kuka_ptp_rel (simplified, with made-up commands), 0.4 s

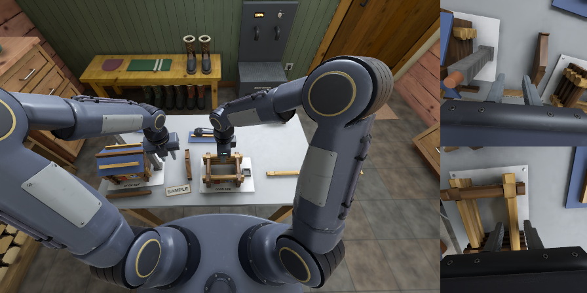R joints -29 40 1 106 -24 48 -42, 400 -21 88, -1 0 -100, 100 1 -1, 35. L joints -9 20 -2 118 -27 47 36, 383 191 112, 0 0 -100, 16 -99 0, 30. Torso joints 425. Base. Camera 43 -1 694, 55 -1 -83, -2 -100 0

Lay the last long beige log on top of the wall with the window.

R: PTP_REL {A1 4.03, A2 -8.75, A3 -0.97, A4 5.14, A5 0.38, A6 1.97, A7 -5.95}
L: PTP_REL {A1 -0.01, A2 -0.09, A3 0.03, A4 -0.04, A5 0.05, A6 0.13, A7 -0.04}
